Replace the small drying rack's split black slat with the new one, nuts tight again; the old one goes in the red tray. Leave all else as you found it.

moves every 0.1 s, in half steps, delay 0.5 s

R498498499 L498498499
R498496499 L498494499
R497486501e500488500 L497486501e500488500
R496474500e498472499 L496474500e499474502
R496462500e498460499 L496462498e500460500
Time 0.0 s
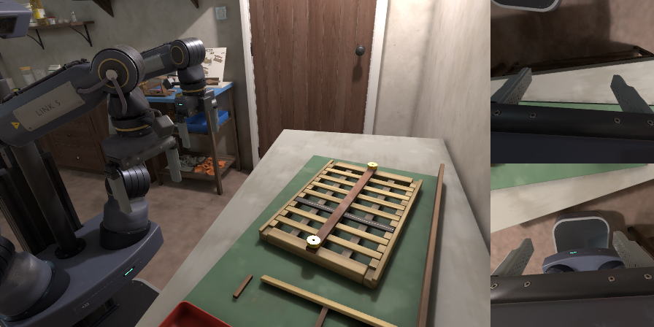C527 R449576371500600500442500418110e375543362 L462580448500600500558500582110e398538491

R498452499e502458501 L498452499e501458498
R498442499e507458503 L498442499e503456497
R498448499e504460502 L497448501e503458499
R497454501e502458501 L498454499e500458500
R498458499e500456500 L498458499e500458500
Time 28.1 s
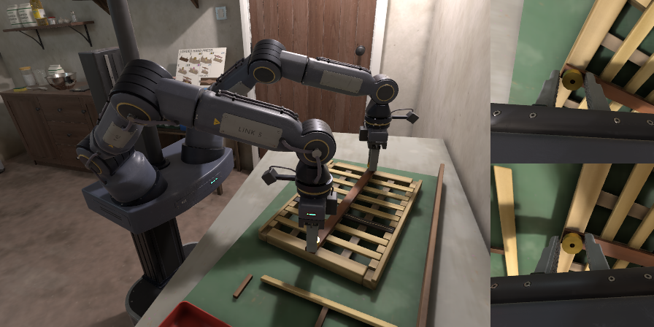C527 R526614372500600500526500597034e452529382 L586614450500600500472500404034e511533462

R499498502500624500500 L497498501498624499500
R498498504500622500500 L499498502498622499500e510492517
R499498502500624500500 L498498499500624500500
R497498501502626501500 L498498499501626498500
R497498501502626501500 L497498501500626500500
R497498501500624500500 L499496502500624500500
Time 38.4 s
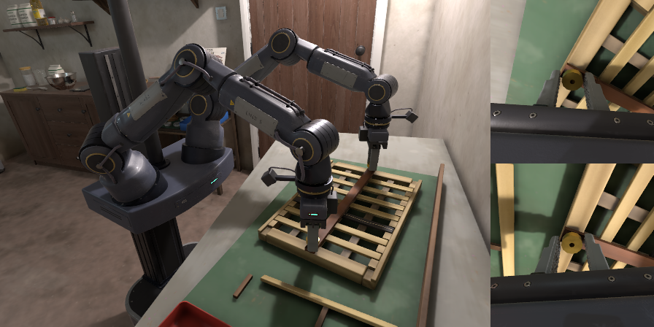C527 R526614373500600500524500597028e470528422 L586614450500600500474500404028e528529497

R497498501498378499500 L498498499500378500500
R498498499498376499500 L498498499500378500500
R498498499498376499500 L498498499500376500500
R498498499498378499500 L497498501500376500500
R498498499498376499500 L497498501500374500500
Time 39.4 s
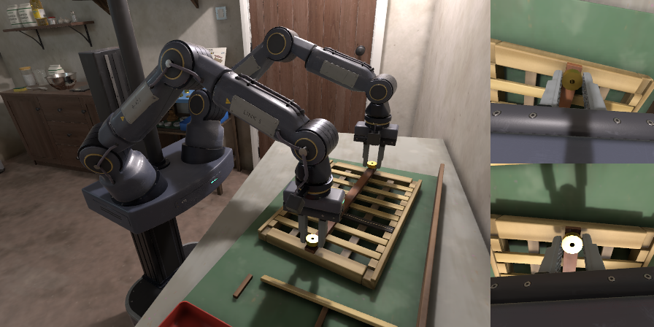C527 R526614373500600500407500537027e465524413 L586614450500600500592500461027e524526489

R498498499500376500500 L498498499500376500500e486506466
R497498501500374500500 L497498501500374500500
R497498501500376500500 L497498501500376500500
R497498501498376499500 L497498501500376500500
R497498501498374499500 L497498501500376500500
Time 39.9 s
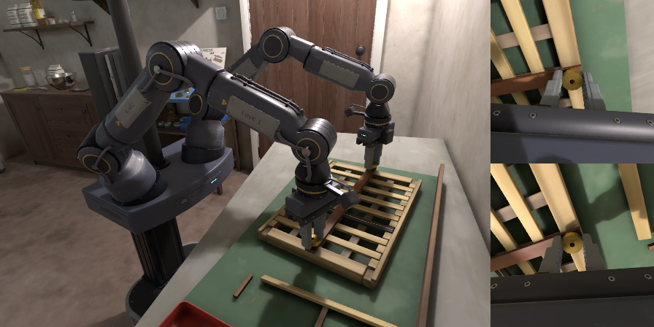C527 R526614373500600500434500425027e461522404 L586614450500600500567500574027e520525482

R497498501498374499500 L497498501500374500500
R497498501498378499500 L497498501500376500500
R497498501498378499500 L497498501500376500500
R497498501498376499500 L497498501500376500500
R497498501498376499500e495510481 L497498501500376500500
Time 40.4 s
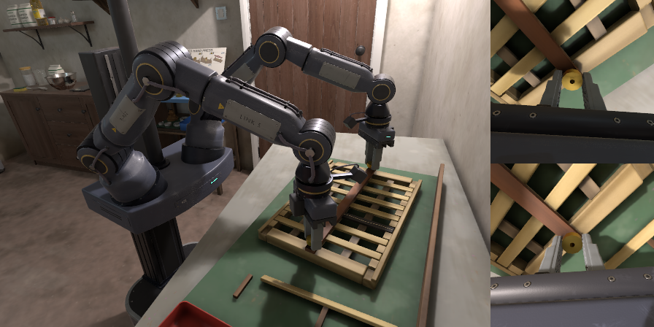C527 R526614373500600500541500409027e457523395 L586614450500600500462500592027e516526475

R499498502500374500500 L497498501500376500500
R499498502500374500500 L497498501500376500500e491520470
R497498501498374499500 L498498499500374500500
R497498501498376499500 L498498499500374500500
R497498501500382500500 L498498499500382500500
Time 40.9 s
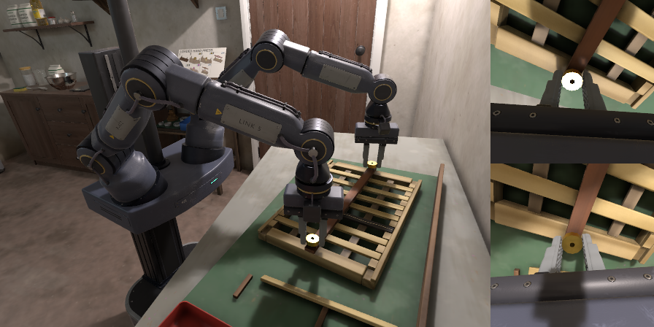C527 R525614373500600500600500496027e454525389 L586614450500600500400500506027e514528468

R498494499500424500500 L497494501500424500500
R498490499500470500500 L497490501
hold
L499496502500500500500
hold
